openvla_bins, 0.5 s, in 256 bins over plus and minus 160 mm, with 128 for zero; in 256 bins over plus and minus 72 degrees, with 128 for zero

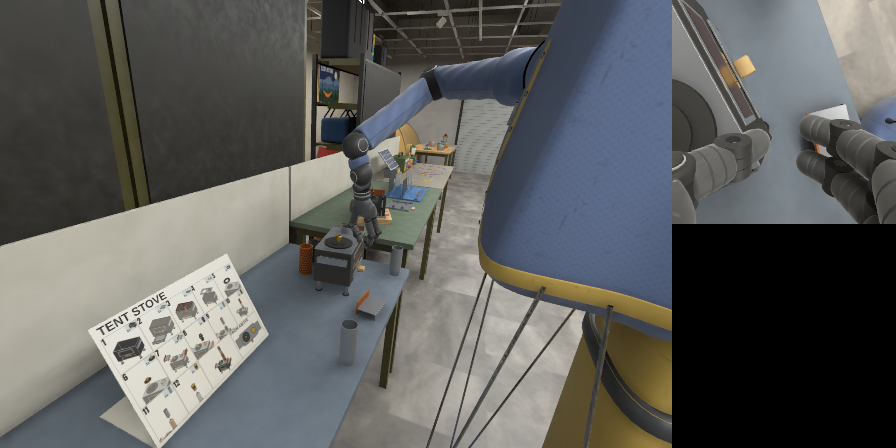R 105 61 1231, 7 87 48, 68 31 -67, 21, tips 0 -22 176, 15 21 178, -15 21 178. Base. Camera 721, 5 -94 -34

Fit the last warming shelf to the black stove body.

127 213 104 135 105 113 36 128 128 128 128 128 128 128 128 128 128 128 128
